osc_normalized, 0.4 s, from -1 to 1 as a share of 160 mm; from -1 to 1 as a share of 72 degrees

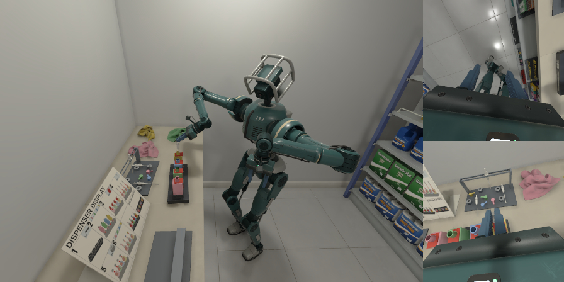R 505 -225 249, 78 -29 -56, -35 -94 0, 6. L 327 334 282, -1 1 -100, 54 -84 -1, 56. Base. Camera 845 839 883, -41 -76 -50, -89 46 4

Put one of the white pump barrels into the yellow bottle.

[0.005, 0.001, -0.107, 0.000, 0.000, 0.000, 0.99, 0.000, 0.000, 0.000, 0.000, 0.000, 0.000, -0.02, 0.000, 0.000, 0.000]
